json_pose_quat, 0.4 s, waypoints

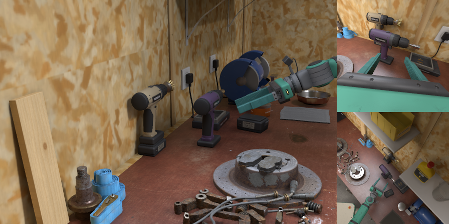R 276 -594 1022, 83 -40 -39, -46 -89 -5, 88. Camera 961 483 1375, -35 -89 -28, -93 37 -3
{"arm": {"position": [0.276, -0.594, 1.022], "rotation": [0.111, 0.807, -0.208, 0.541], "gripper": 0.088}}

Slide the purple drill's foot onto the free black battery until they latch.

{"arm": {"position": [0.350, -0.570, 1.003], "rotation": [0.118, 0.818, -0.366, 0.427]}}
